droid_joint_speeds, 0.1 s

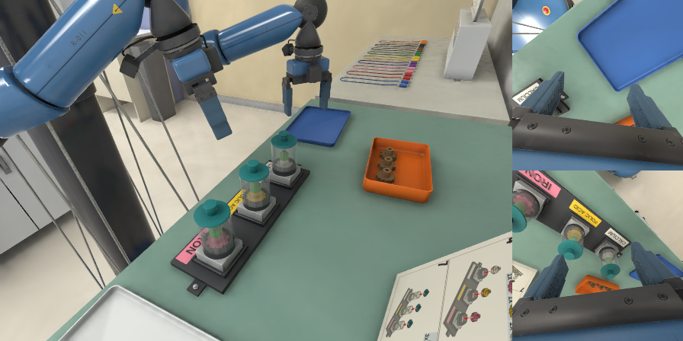R joints -43 -9 132 0 -109 1, 315 2 199, 18 17 -97, -67 74 0, 94. L joints 14 -1 109 0 -108 -64, 411 299 111, 0 0 -100, 77 64 0, 94. Torso joints 831. Base. Camera 574 -387 403, -35 74 -58, 92 39 -7

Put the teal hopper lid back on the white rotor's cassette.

[0.00, 0.00, 0.00, 0.00, 0.00, 0.00, 0.00, 0.00, 0.00, 0.00, 0.00, 0.00, 0.00, 0.00, 0.000, 0.000, 0.000, 0.00]
